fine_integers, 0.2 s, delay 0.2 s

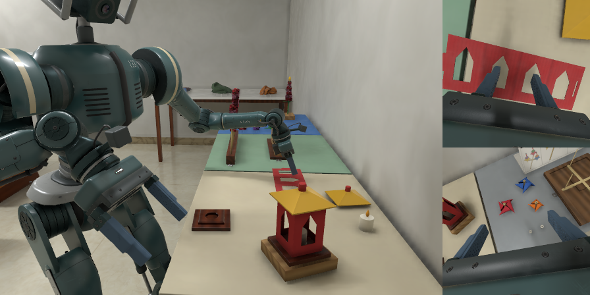R 481 -234 246, 72 20 -67, 27 -96 0, 110. L 389 573 62, 32 16 -93, 48 -88 2, 57. Base. Camera 787 -539 510, -52 80 -30, 84 54 -1
48142,-23431,24641,-27491,-3721,-12244,11000,38887,57254,6166,-29241,-7451,-5485,5710,0,0,0

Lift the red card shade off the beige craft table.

48139,-23415,24656,-27489,-3717,-12239,11000,39002,57525,4084,-29175,-7464,-5536,5710,-8,-2,1
